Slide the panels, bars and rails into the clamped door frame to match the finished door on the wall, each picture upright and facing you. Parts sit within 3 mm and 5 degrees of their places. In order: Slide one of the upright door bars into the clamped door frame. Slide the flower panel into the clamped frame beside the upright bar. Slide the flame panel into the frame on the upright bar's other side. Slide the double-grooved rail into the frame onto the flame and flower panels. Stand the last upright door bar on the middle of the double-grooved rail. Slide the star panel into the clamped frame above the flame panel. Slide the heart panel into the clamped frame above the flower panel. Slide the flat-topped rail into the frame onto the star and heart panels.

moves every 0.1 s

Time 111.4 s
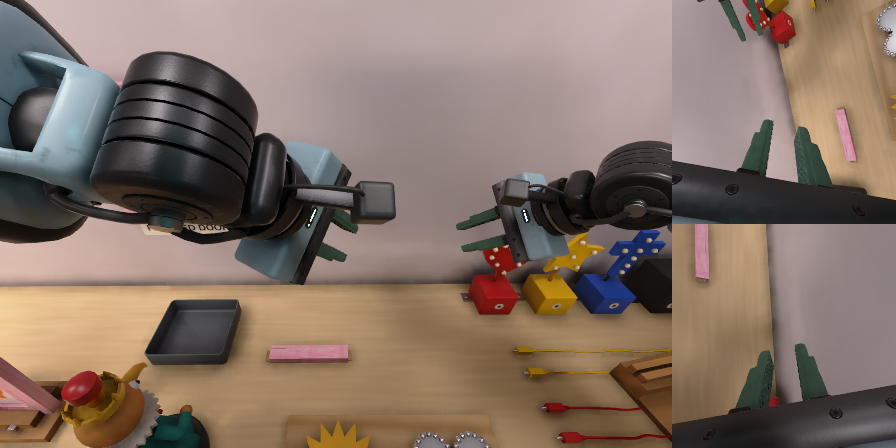C538 R549581342455574549486439578025e628540261 L501559317543575551461566436025e398512283

B501461501
B501461501
B501462500
B501463500
B501464500
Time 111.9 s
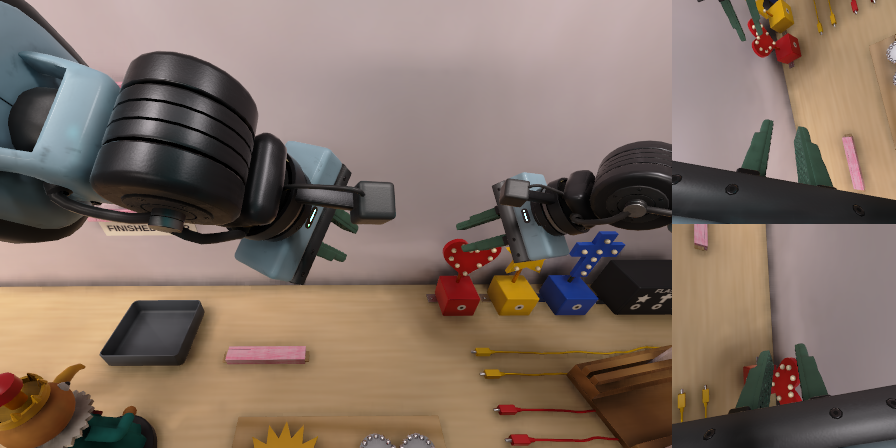C538 R548580342454574549486439578025e628540262 L501559317543575551461566436025e398512283

B500465500
B500466500
B501466500
B501467501
B501468501
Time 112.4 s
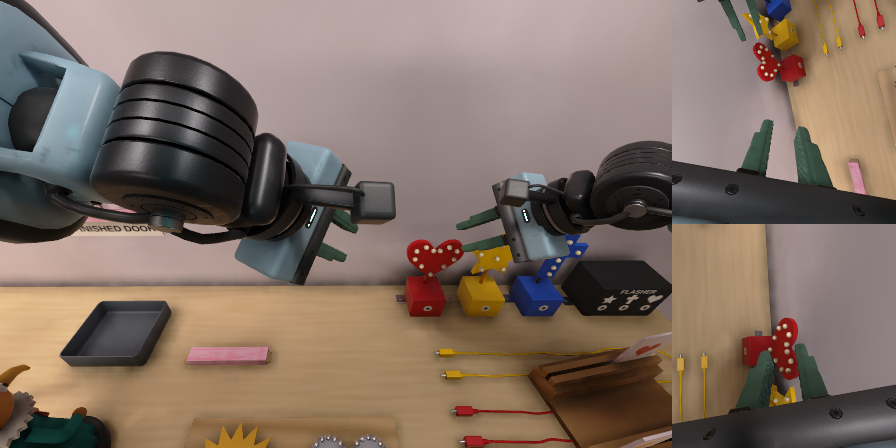C538 R548581342454574549486439578025e628540261 L501559317543575551461566436025e398512283

B500469500
B500471500
B501472500
B501473500
B500474500
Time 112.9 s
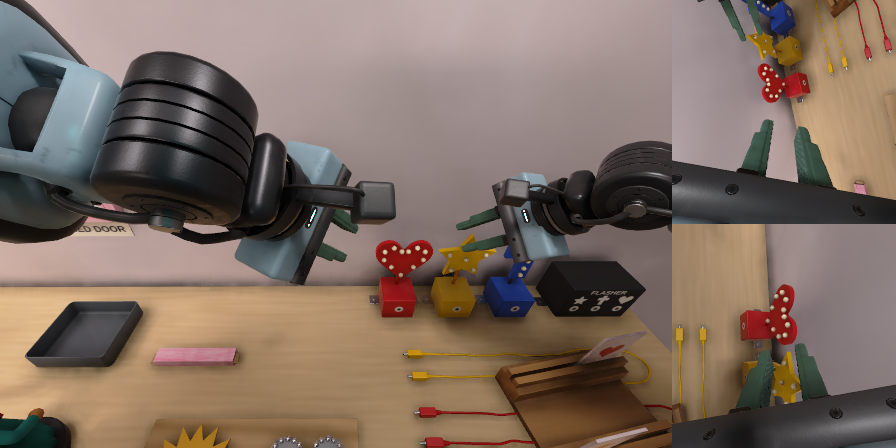C538 R549581342454574549486439578025e629540261 L501559317543575551461566436025e398512283

B500476500
B501477500
B501479500
B500480501
B500482500
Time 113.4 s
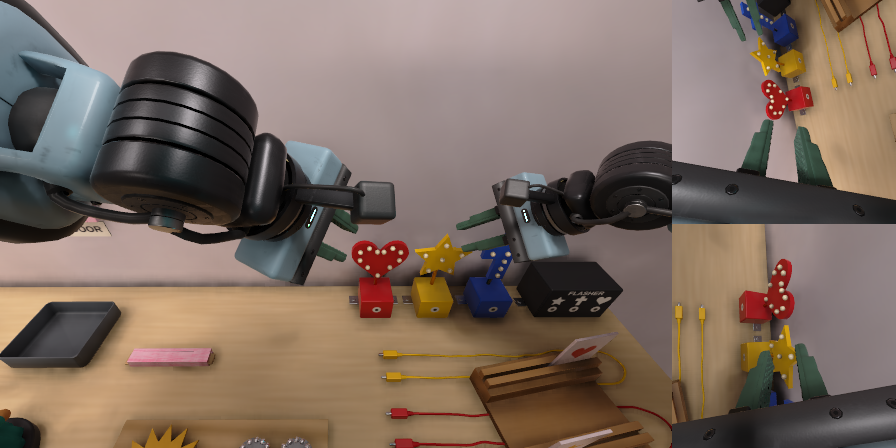C538 R549581342454574549486439578025e629540261 L501559317543575551461566436025e399512283

B500483500
B500485500
B500486500
B501488500
B501489500
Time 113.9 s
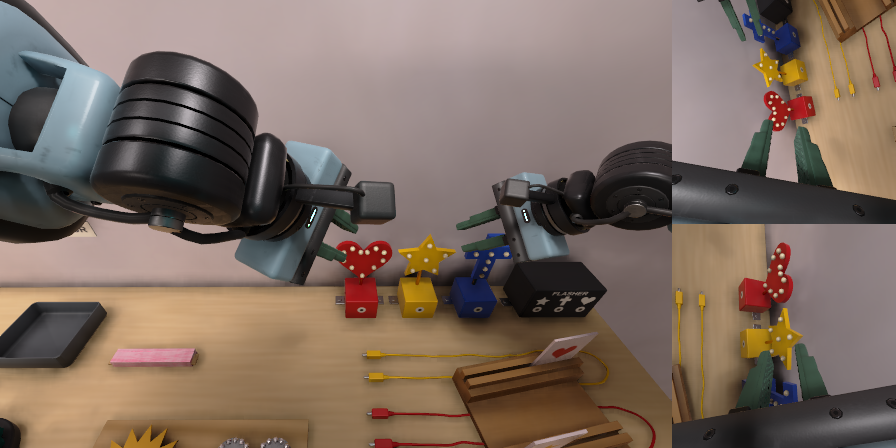C538 R548580342454574549486439578025e630540262 L501559317543575551461566436025e399512283

B500491500
B500493500
B500495500
B500496500
hold
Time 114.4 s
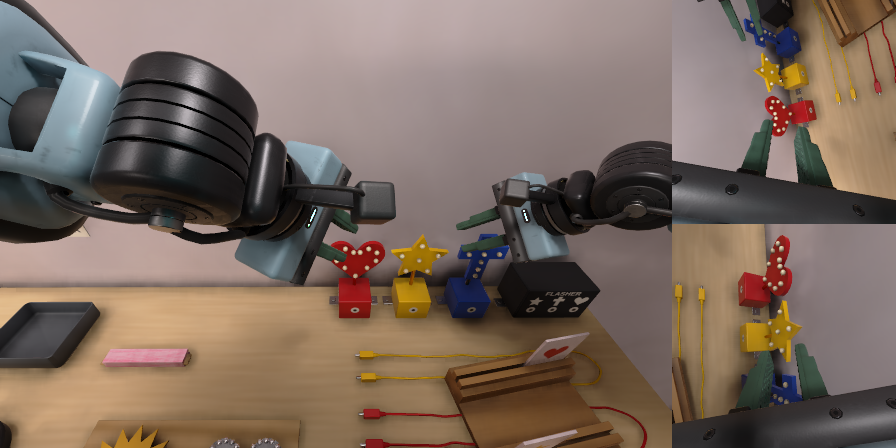C538 R549580342454574549486439578025e630540262 L501559317543575551461566436025e400512283

hold
hold
L511508495498499498500
L524518490495497496500
L536526486492495494500
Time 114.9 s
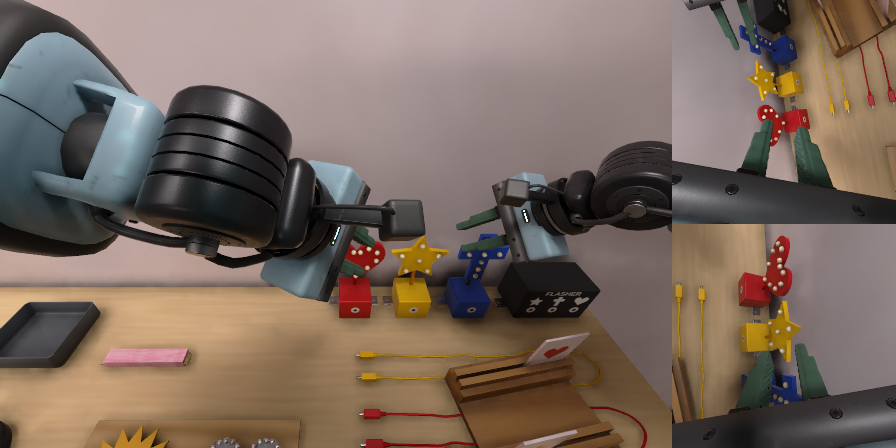C538 R549580342455574549486439578025e630540262 L508564314544576548465564432025e405513286

L542530483489493492500e538512519
L544533480487492491500
L545533479486491490500
L546533480485490490500
L546534480484490490500e541531513
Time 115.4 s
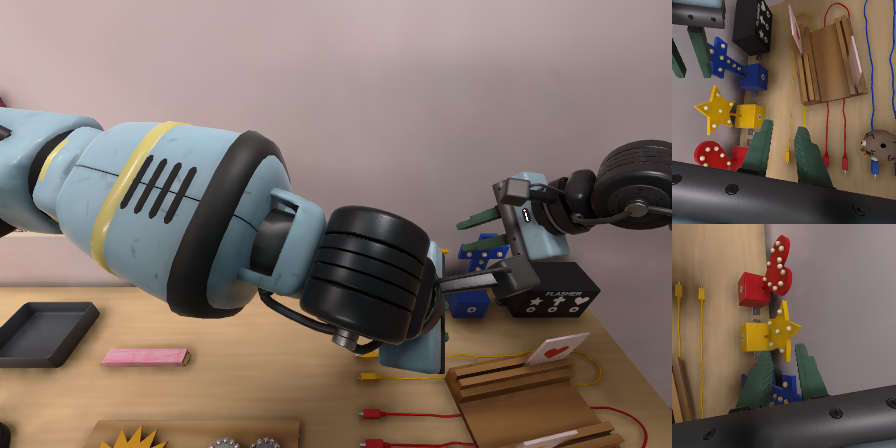C538 R549580342455574549486439578025e630540262 L530580304550578537486550414025e427525296

L546533480484490491500e541531509
L546533480484490492500e540534506
L546533479484490492500e540536502
L545534479484491493500e539538499
L544532481486492494500e538536495
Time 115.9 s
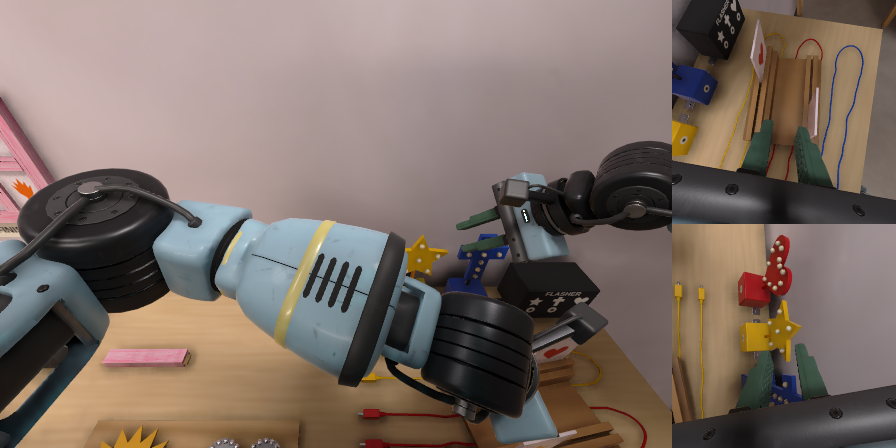C538 R549581342455574549486439578025e630540261 L558601292556580521510519402025e450543298

L541531482487493495500e536533492
L534525486490494496500
L525519490494496498500
L513509495
L504503499
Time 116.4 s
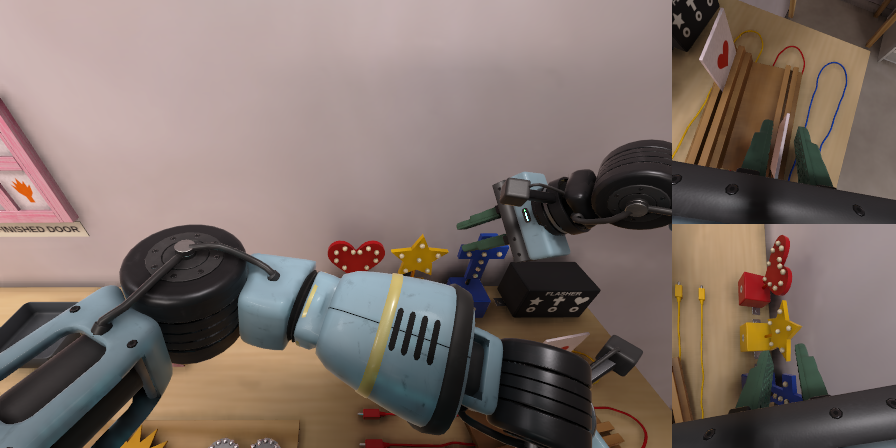C538 R548580342455574549486439578025e630540261 L572611286558580515519505402025e464556294

L500500500500500499500
L499500500
L499500501500500500500
hold
L500501500
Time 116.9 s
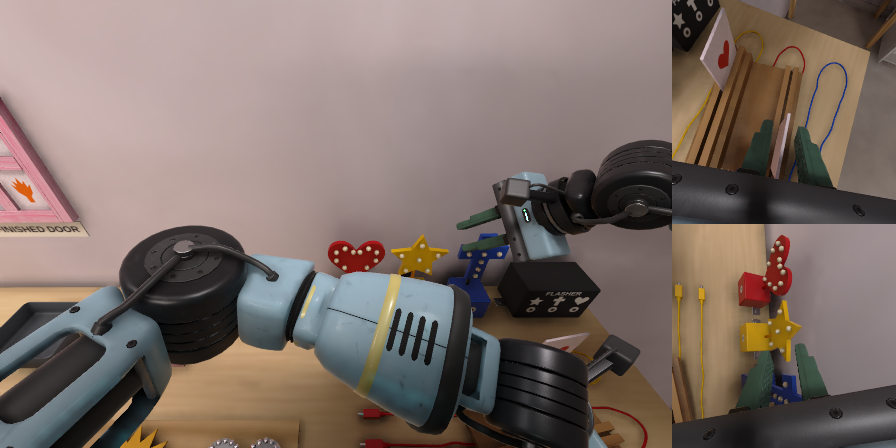C538 R549580342455574549486439578025e630540261 L572611286559579515519505402025e464556294

L500508498
L500515497500501499500
L500518498
L500518500
L500517500
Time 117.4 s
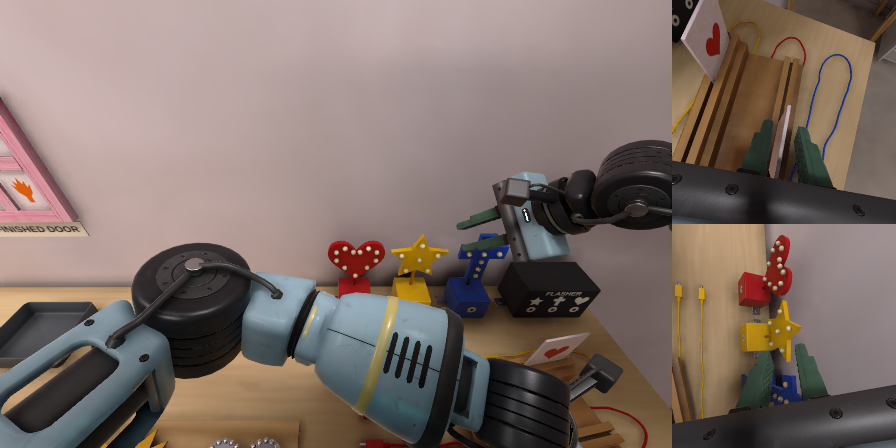C538 R549580342455574549486439578025e630540261 L572619285560579515518505402025e464561293

L500515500
L500509500
hold
hold
L500500500500500500475
hold
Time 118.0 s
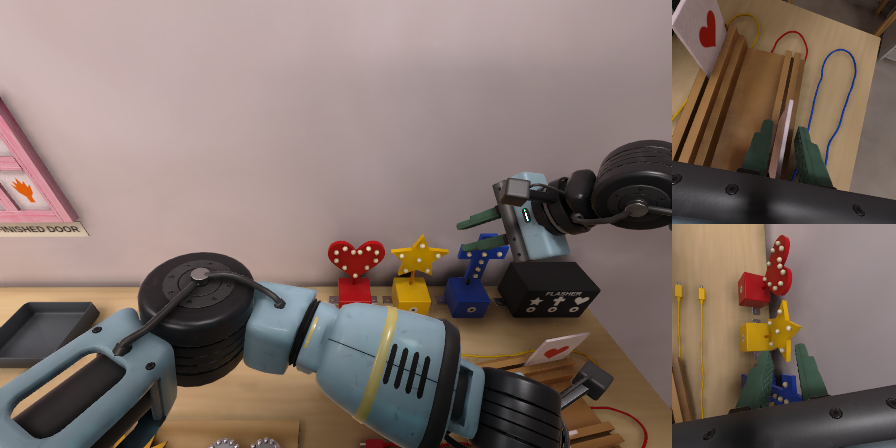C538 R549580342455574549486439578025e630540261 L572622285560579515518505402018e465563293

hold
hold
hold
hold
R508504494497500501500 L500490499
R517509488493499501500 L499478499e498484503
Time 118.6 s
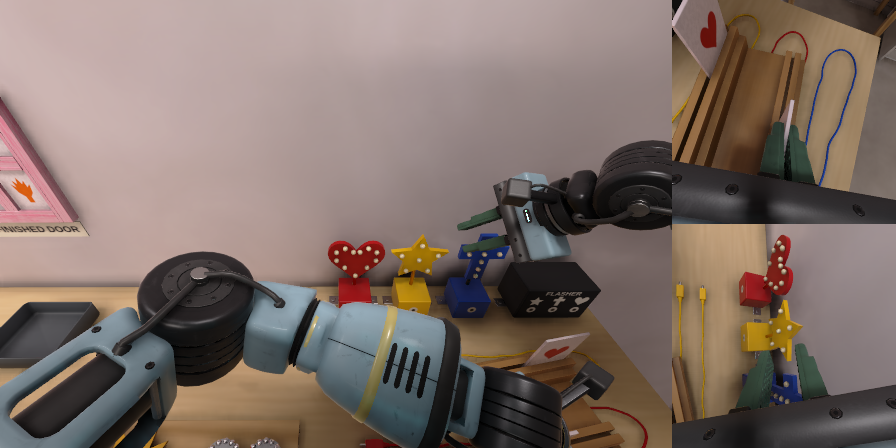C538 R550581341454575548486440579025e631541260 L572621285560579515518505402003e465563293

R525513481488499502500 L492468500500501500500e491477506
R530516477484499503500 L483464502500502500500e481475509
R534520474480497504500 L472461504499503500500
R536521471478496506500 L463459505499503500500
R537521471478496506500 L459459506499504501500
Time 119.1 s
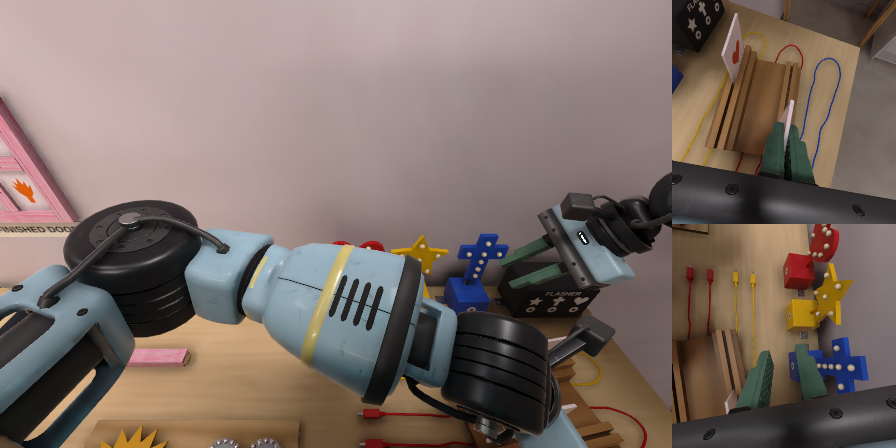C538 R567590328447582521485467593025e637545251 L560601286560579512514505401003e452550298

R538522472479496506500 L457460506499504501500
R535523476483496505500 L457462507499504501500
R530523480487496504500 L456463507499503501500
R524520486491498502500 L455462507499503500500e451481496
R518515491495500500500 L455463507499504500500e452481492
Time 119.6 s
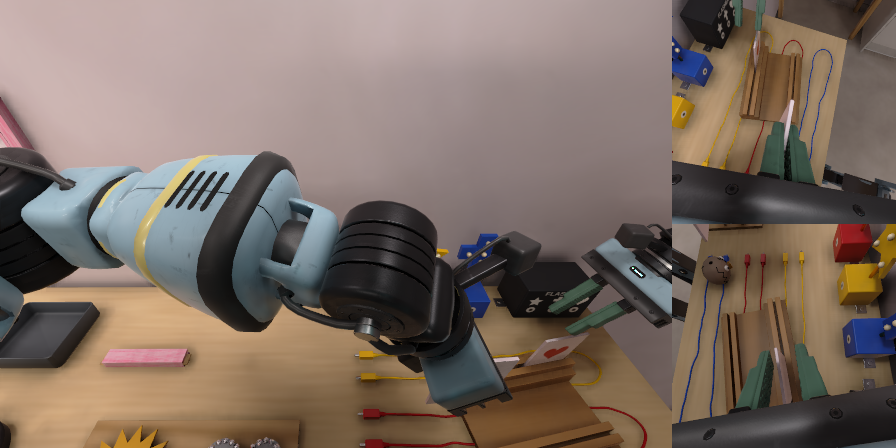C538 R583601317440580495481492598025e639549245 L539582289560579508508503400003e426538299

R509508495 L455464506498503501500e455486490
R503503498 L455463507498503501500e456490488
L455465508e458492486
R500499501500500500500 L456463508499502501500
L456464507499502501500
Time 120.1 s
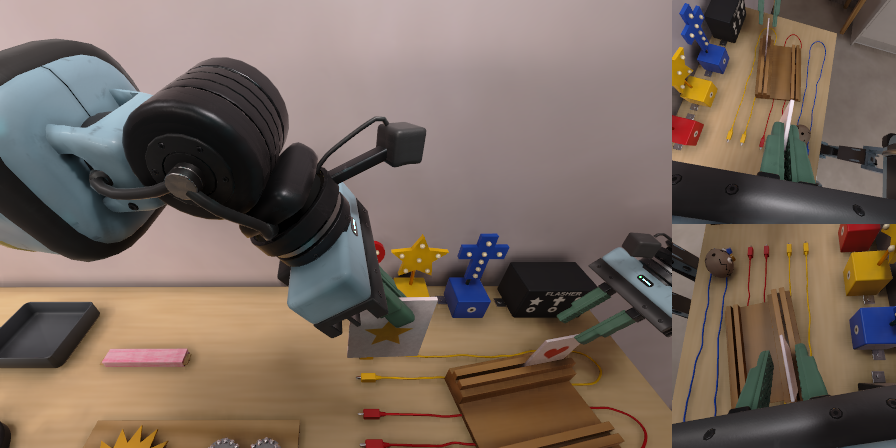C538 R587604315440580493481495598025e639550245 L512559293561580503503501400003e403532292

L457465508499502501500
L464472507
L473479506
L485488504
hold
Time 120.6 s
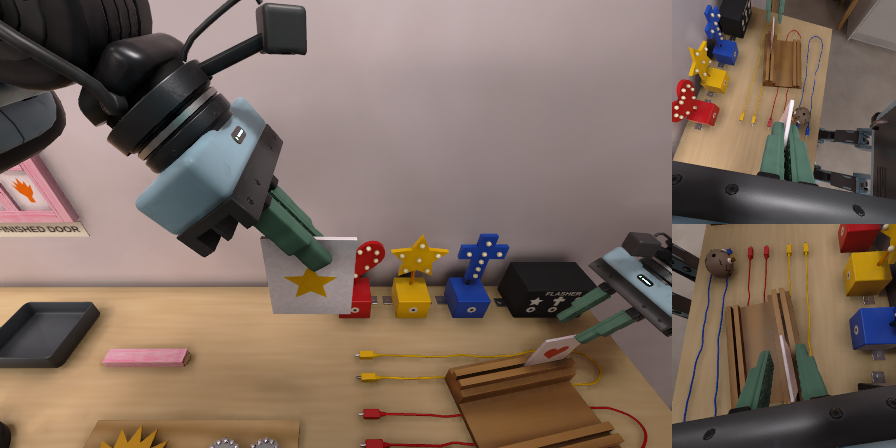C538 R587604315440580493481495598025e639550245 L495545296560580501501500400003e391530285

hold
hold
L500500500
hold
R499504500
R498512499
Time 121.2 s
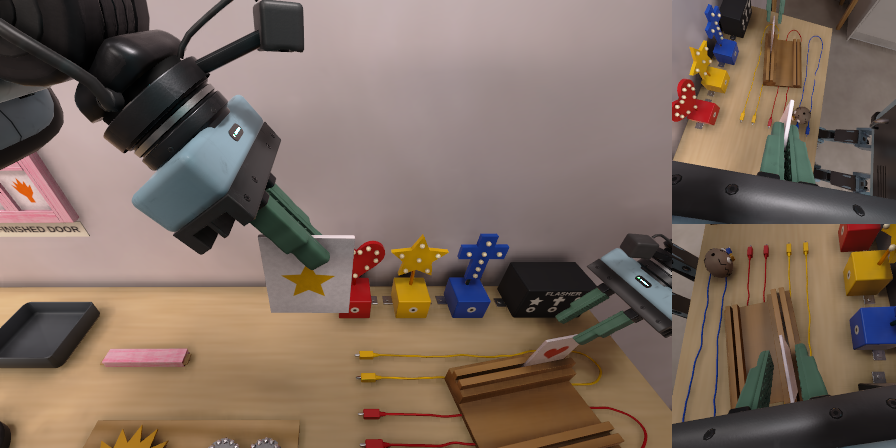C538 R586605315440580493481495598025e639550245 L495545296560580501501500400003e391530285

R498517499
R499518500
R500517500500501500500
R500516501e499500502
R500512500
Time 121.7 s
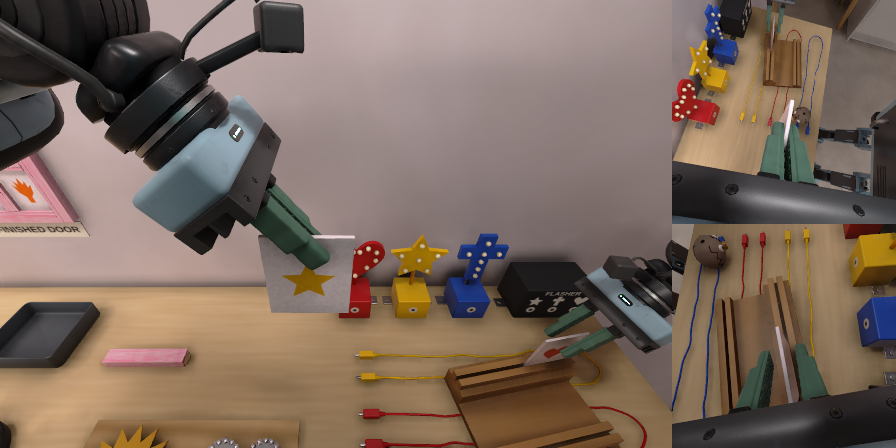C538 R586615315440580493482495598025e638552246 L495545296560580501501500400003e390530285

hold
hold
R500500500
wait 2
R500500500500500500475
hold
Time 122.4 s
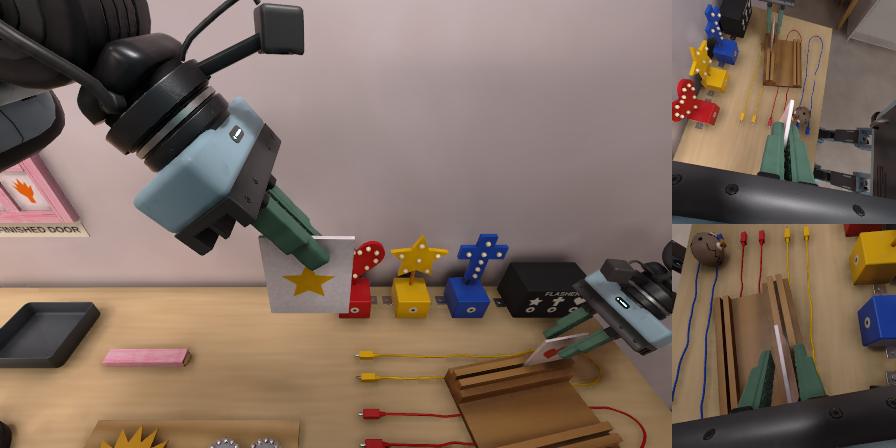C538 R586616315440580493482495598015e638552246 L495546296560580501501500400003e390530285

hold
hold
hold
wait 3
R500490500
R499480499
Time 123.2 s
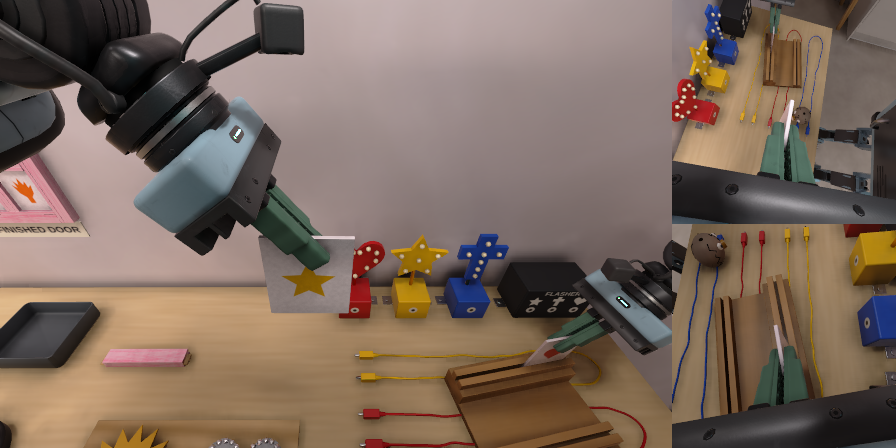C538 R586614315440580493482495598003e638552246 L495546296560580501501500400003e390530285

R490474499
R479472499500501500500
R466472500499501499500
R456474501499502499500
R450477501499503499500e493490517
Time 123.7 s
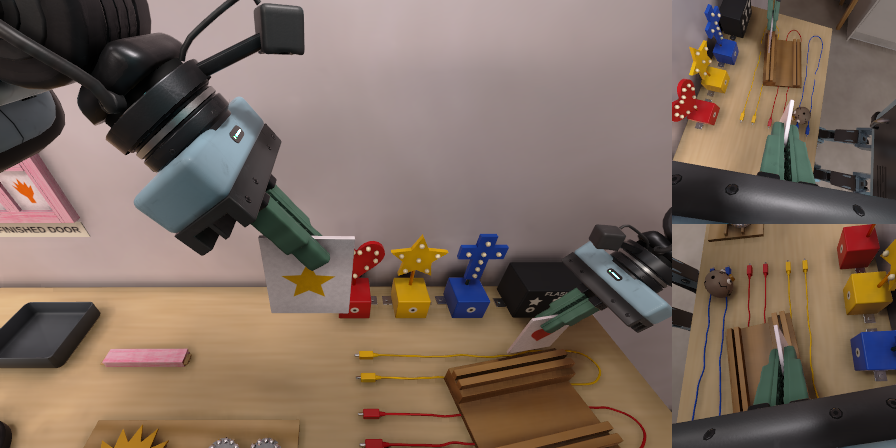C538 R572600315441581494484496599003e638548248 L495546296560580501501500400003e390530285

R449479501499504500500e490487521
R448480502499504500500e488490524
R448482502499504500500e485492527
R448483503499505500500e483491528
R447482504499505501500e480488529
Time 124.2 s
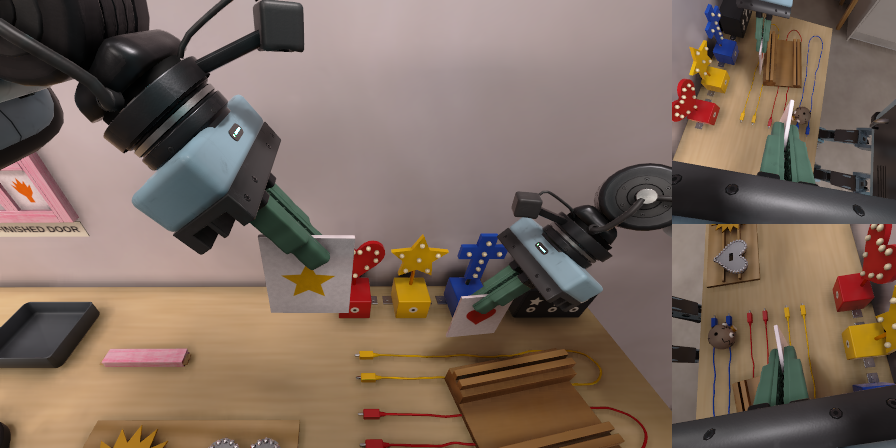C538 R544589315441581497492498600003e630542262 L495545296560580501501500400003e391530285

R448485503499505502500e477487529
R451485503499505502500e477487526
R461489502e479490522
R472492502499502501500e483491516
R485496501e490496509
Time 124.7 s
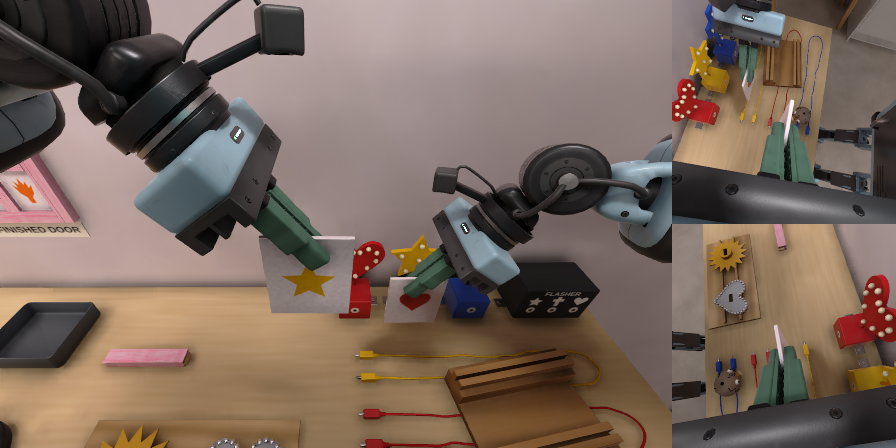C538 R520583317440580499499500600003e619536275 L495546297560580501501500400003e391530285

hold
hold
R501499500
hold
hold
hold
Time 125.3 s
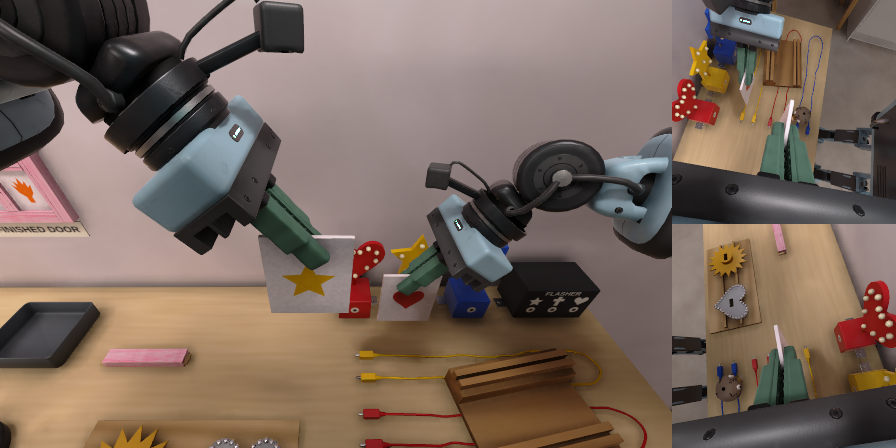C538 R519582317439580499499500600003e618536276 L495545296560580501501500400003e391530285

B500501500
B500503500
B500506500
B500507500
B500509500
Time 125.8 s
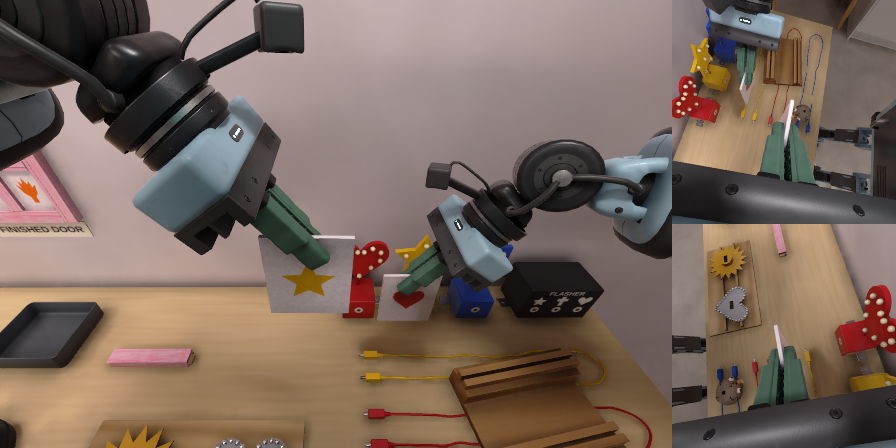C538 R519582317439580499499500600003e619536276 L495545296560580501501500400003e391530285

B500511500
B500512500
R499500500 B500513500
B500515500
B500517500
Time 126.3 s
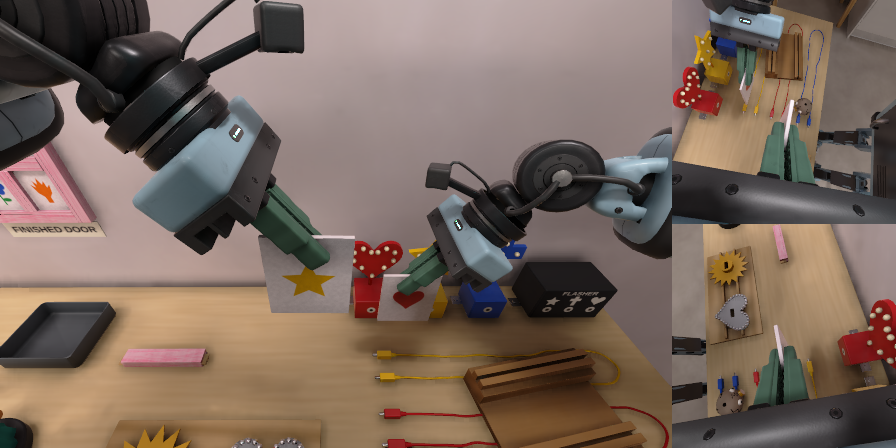C538 R519582317439580499499500600003e619536276 L495545296560580501501500400003e391530285

B500519500
B500521500
B500522500
B501523500
B501525499
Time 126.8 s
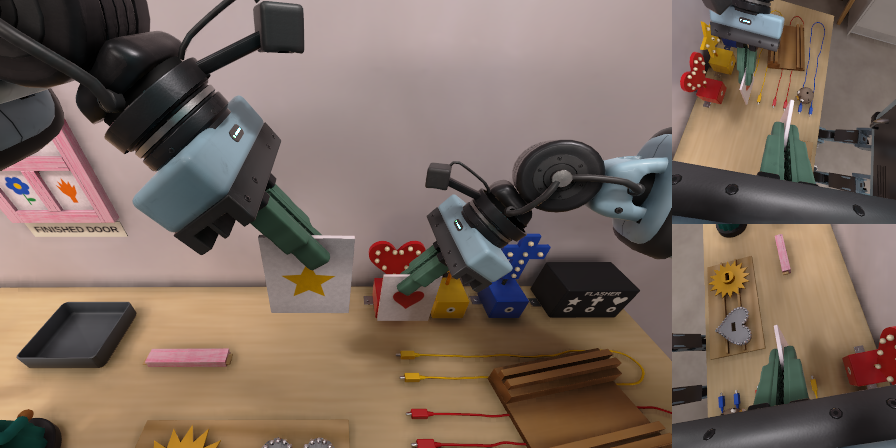C538 R519582317439580499499500600003e618536276 L495545296560580501501500400003e390530285

B500526499
B500527500
B500529500
B500530500
B500531500
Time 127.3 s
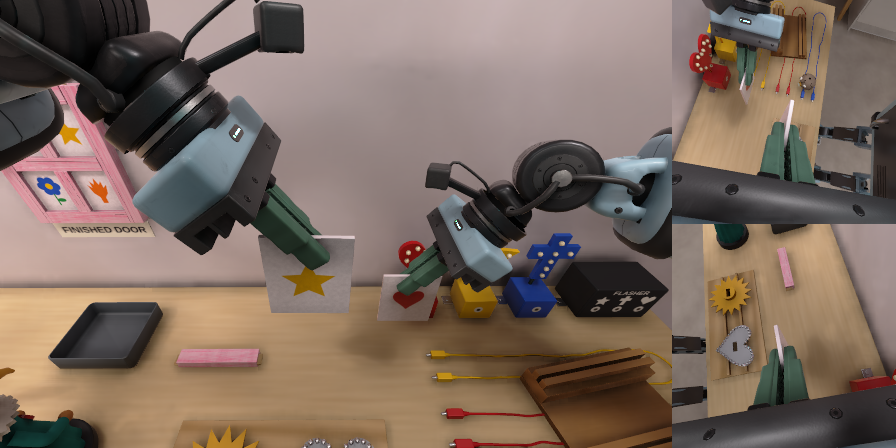C538 R519582317439580499499500600003e620536276 L495545296560580501501500400003e392530285

B500532500
B500534500
B500534500
B500535500
B501536500
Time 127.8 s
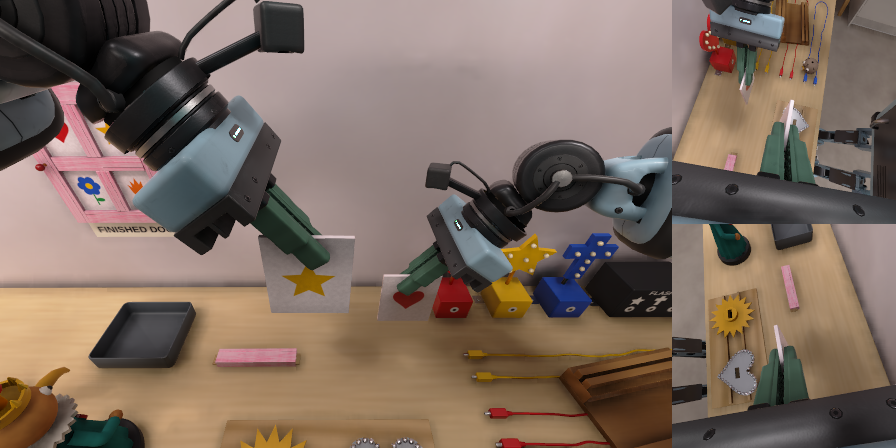C538 R519582317439580499499500600003e620536276 L495545296560580501501500400003e392530285

B501537499
B500538499
B500538500
B500538500
B500539500
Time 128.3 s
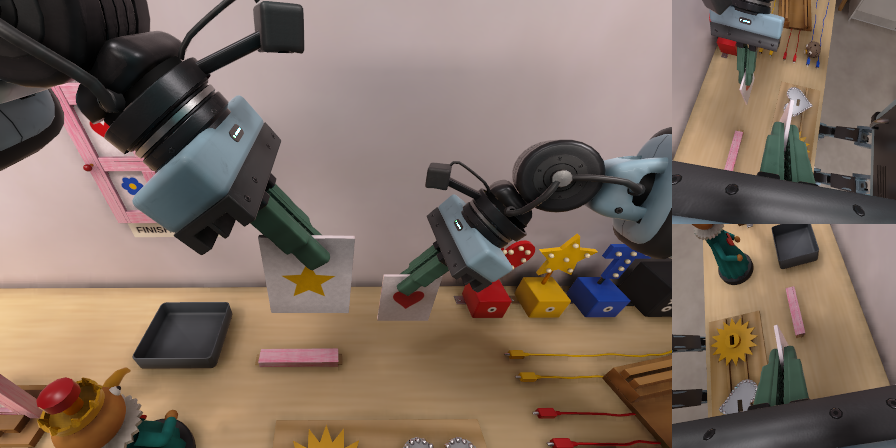C538 R519582317439580499499500600003e620536276 L495545296560580501501500400003e393530285

B500540500
B500540500
B500540500
B501540500
B501541499
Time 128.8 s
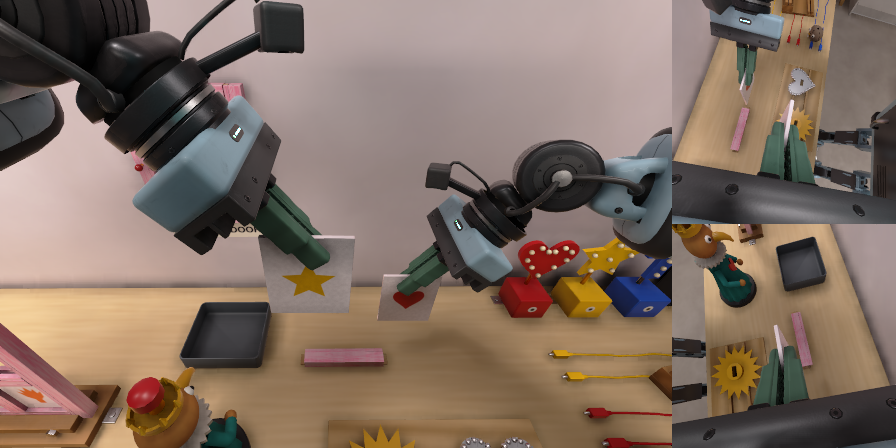C538 R519582317439580499499500600003e620536276 L495545296560580501501500400003e393530285

B500541499
B500541500
B500540500
B500540500
B500540500
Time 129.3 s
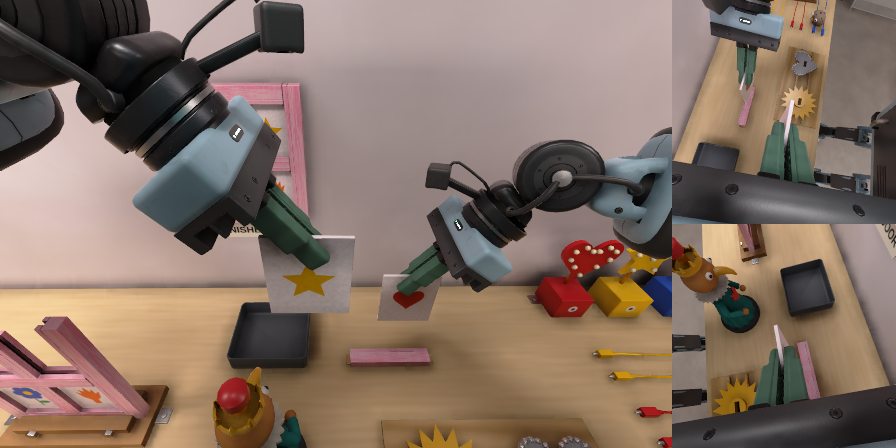C538 R519582317439580499499500600003e620536276 L495545296560580501501500400003e393530285

B500540500
B501539500
B501538500
B500537499
B500537499
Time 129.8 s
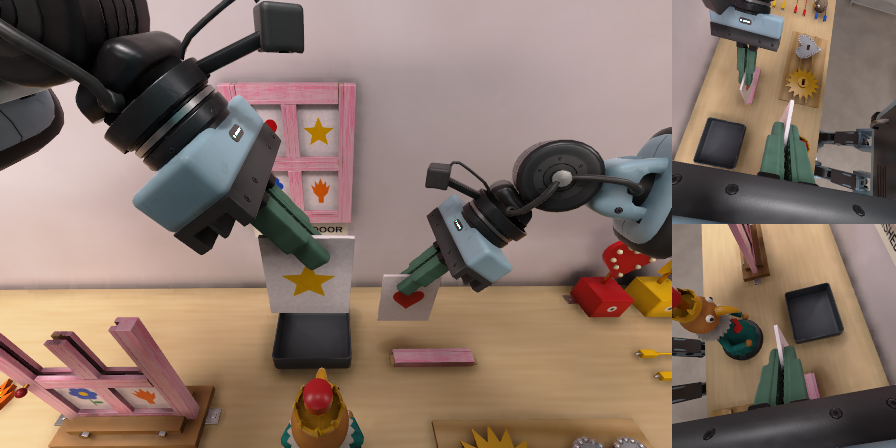C538 R519582317439580499499500600003e620536276 L495545296560580501501500400003e392530285

B500537500
B500536500
B500535500
B500534500
B500533500
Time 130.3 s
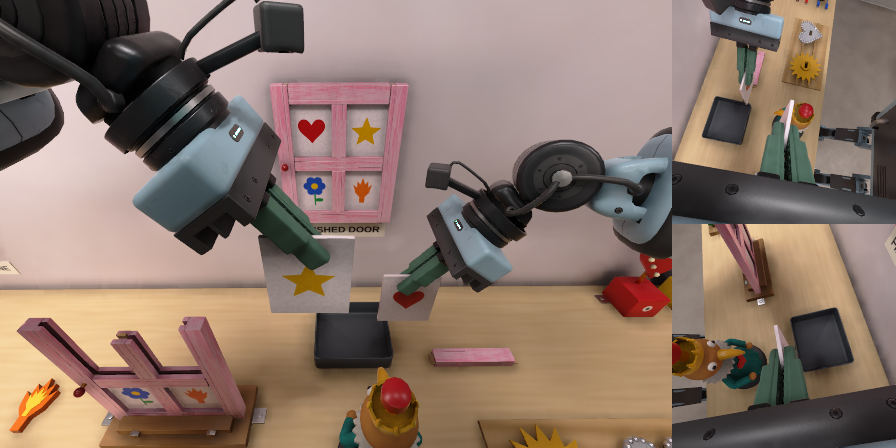C538 R519582317439580499499500600003e620536276 L495545296560580501501500400003e392530285

B500532500
B501531500
B501529500
B500528499
B500527499
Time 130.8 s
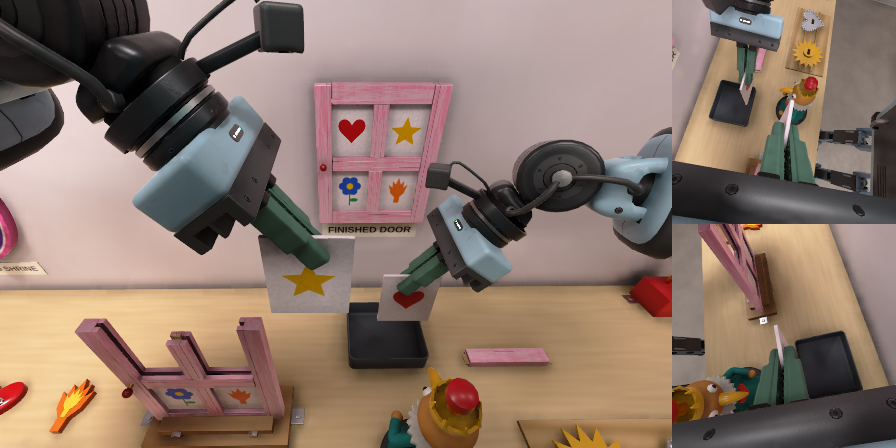C538 R519582317439580499499500600003e619536276 L495545296560580501501500400003e392530285

B500526500
B500524500
B500523500
B500521500
B500520500
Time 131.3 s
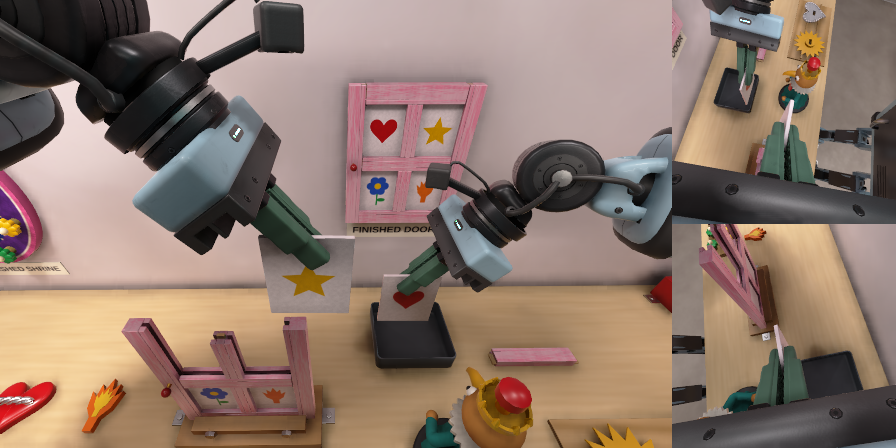C538 R519582317440580499499500600003e619536276 L495545296560580501501500400003e392530285

B500518500
B500517500
B500515500
B500513500
B500511500
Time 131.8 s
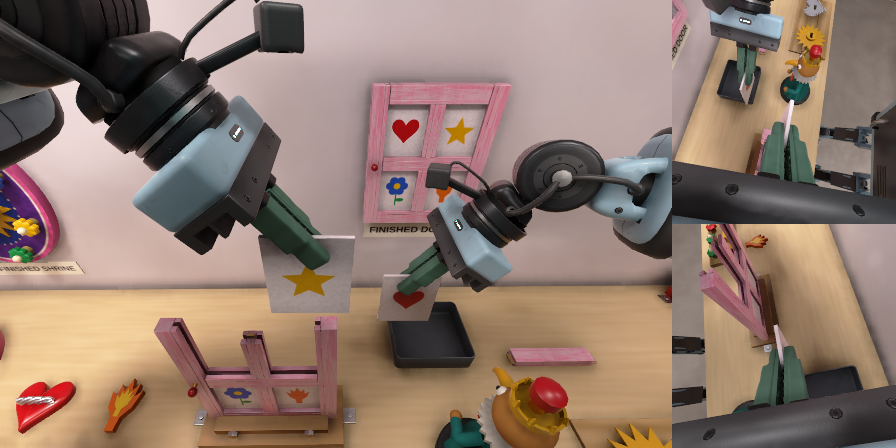C538 R519582317440580499499500600003e619536276 L495545296560580501501500400003e391530285

B500510500
B500508500
B500506500
B500505500
hold
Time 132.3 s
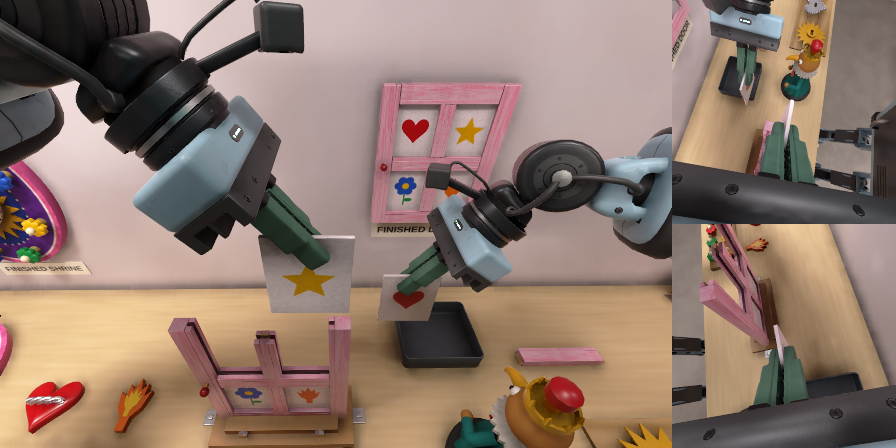C538 R519582317440580499499500600003e618536276 L495545296560580501501500400003e391530285

hold
hold
hold
hold
hold
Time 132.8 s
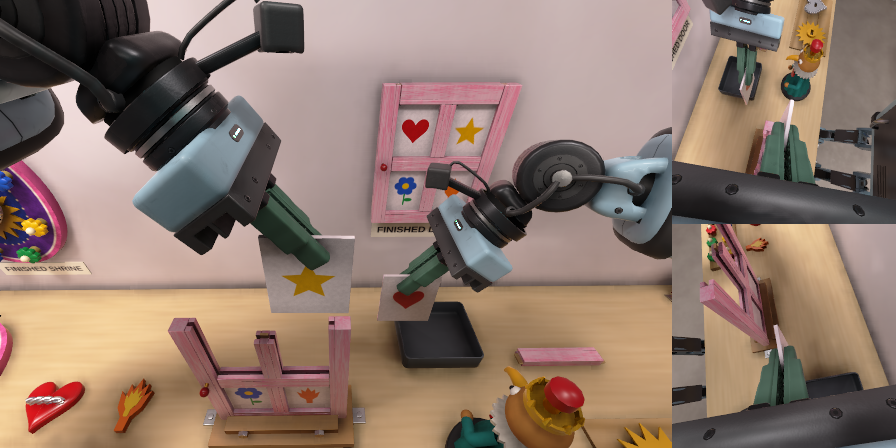C538 R519582317439580499499500600003e618536276 L495545296560580501501500400003e390530285

L496509500
L492518500
L490519501
L491516501500499500500
L495510500
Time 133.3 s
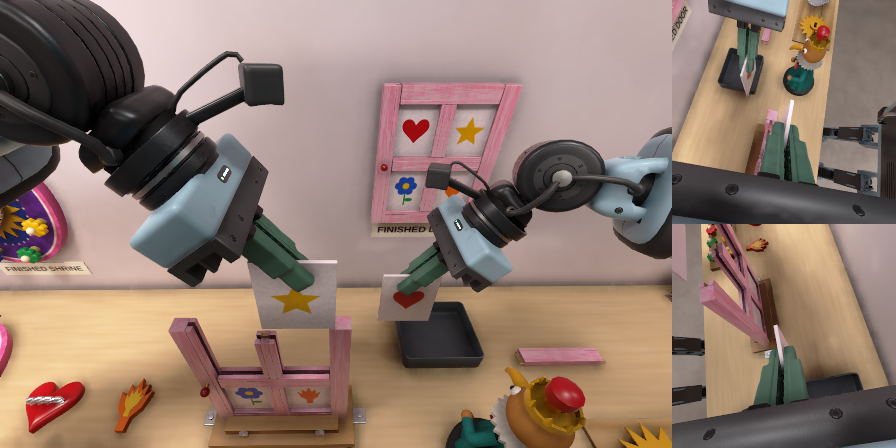C538 R519582317439580499499500600003e618536276 L491554297560580501502500400003e386535283

hold
hold
hold
hold
L499501507499501498500
L498503513
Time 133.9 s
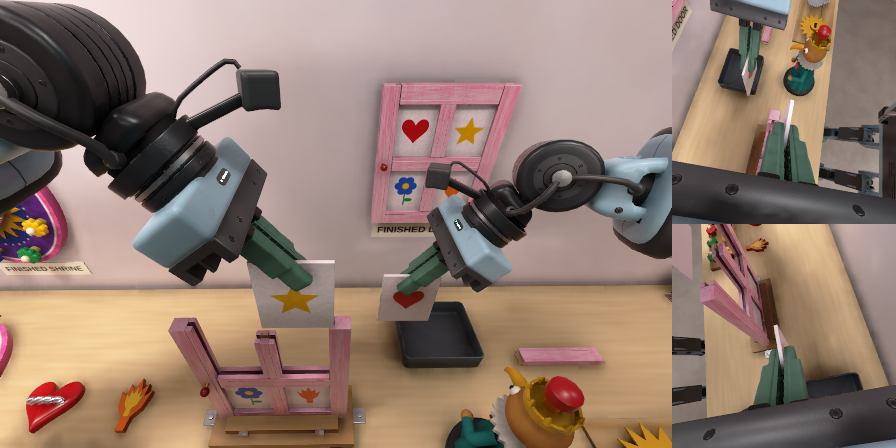C538 R519582317439580499499500600003e618536276 L490554299561579500501499400003e385536283

L498506510499501498500
L500509504
L501512501
L501514500
L501514500
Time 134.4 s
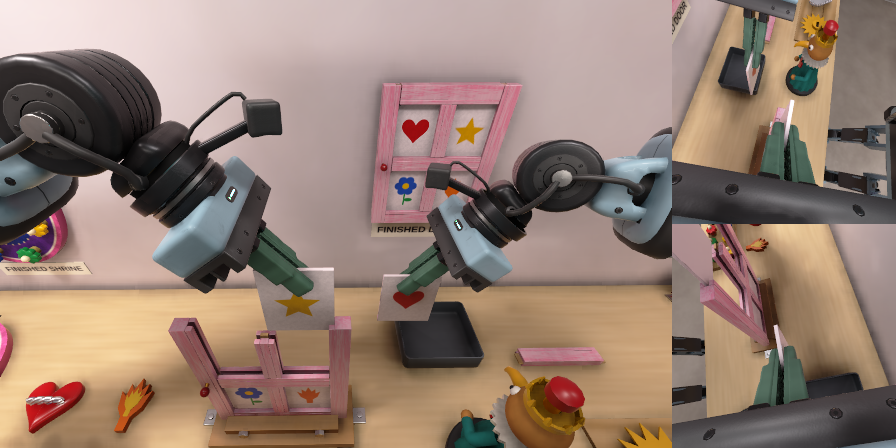C538 R519582317439580499499500600003e618536276 L490559301562578500501499400003e385541283

L501512500
L501510499
L501508499
L501505500
hold
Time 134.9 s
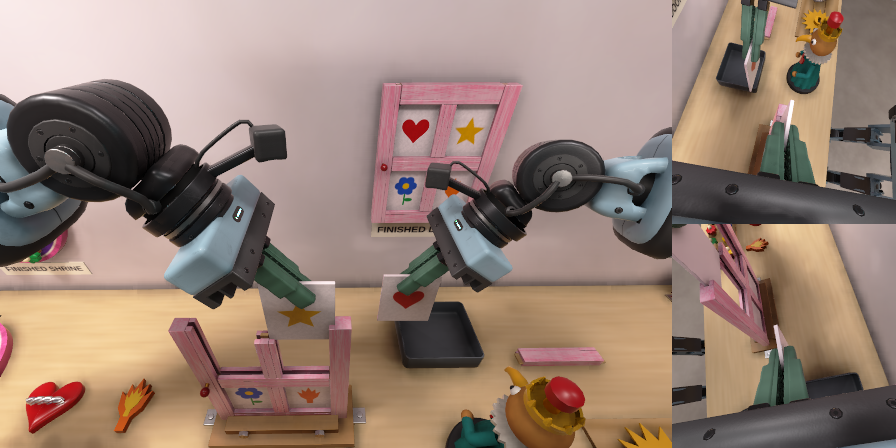C538 R519582317440580499499500600003e618536276 L491564301562578500501499400003e384543283

hold
hold
L501508499
L501521499
L501532499500500499500
L500539499
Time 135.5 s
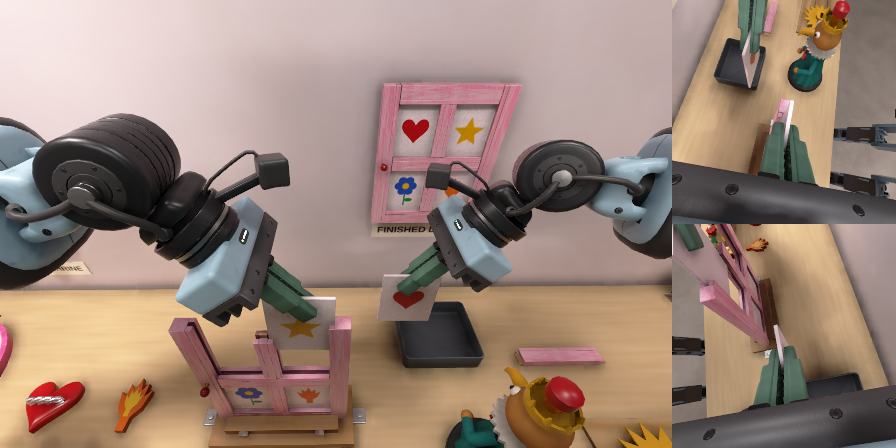C538 R519582317439580499499500600003e618536276 L491572301563578500501500400004e383548282

L500537499
L500528499
L501519499499501500500
L501514500
L501509500500500500500
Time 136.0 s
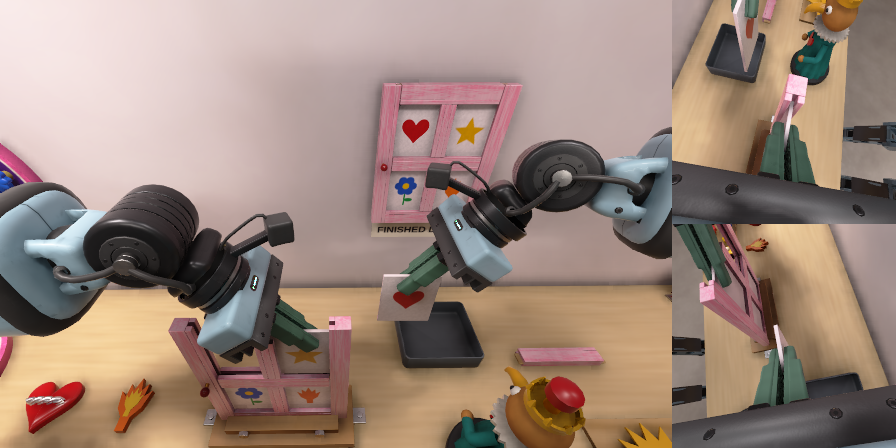C538 R519582317440580499499500600003e618536276 L491587301563578500501500400003e382555281

hold
hold
hold
L501499500500500500519
hold
hold
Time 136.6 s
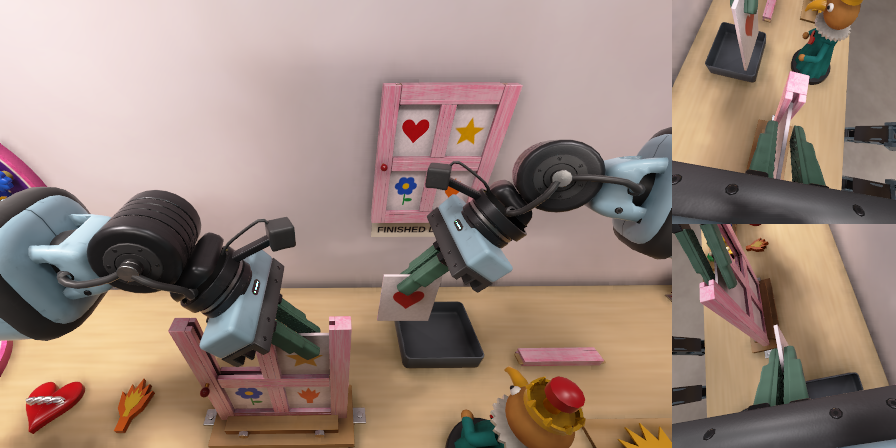C538 R519582317440580499499500600003e618536276 L491587301563578501501500400016e382556281

hold
hold
hold
L500485500
R499498500 L497470501500499500500
R491488499502500500500 L484466509502494500500
